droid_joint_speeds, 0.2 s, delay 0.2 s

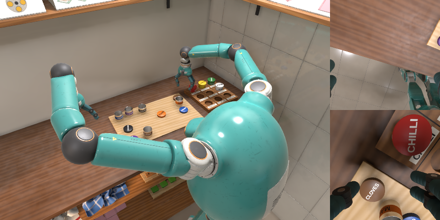R joints 90 68 -91 71 -76 76 1, 541 -383 89, 0 1 -100, -95 -32 0, 67, tips 0 -43 145, 12 41 146, -12 41 146. L joints 119 82 -97 86 -65 97 -63, 460 368 312, 0 0 -100, 0 -100 0, 126, tips 0 75 145, 12 -74 147, -12 -74 147. Torso joints 486. Base. Camera -243 616 938, 53 -55 -64, -73 -69 -1

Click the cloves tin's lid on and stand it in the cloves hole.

[0.00, -0.15, 0.01, -0.01, -0.05, -0.01, -0.09, 0.46, 0.000, 0.000, 0.000, 0.000, 0.000, 0.000, 0.000, 0.000, 0.000, 0.00, 0.00, 0.00, 0.00, 0.00, 0.00, 0.00, 0.00, 0.000, 0.000, 0.000, 0.000, 0.000, 0.000, 0.000, 0.000, 0.000, 0.000, 0.000, 0.000, 0.00]
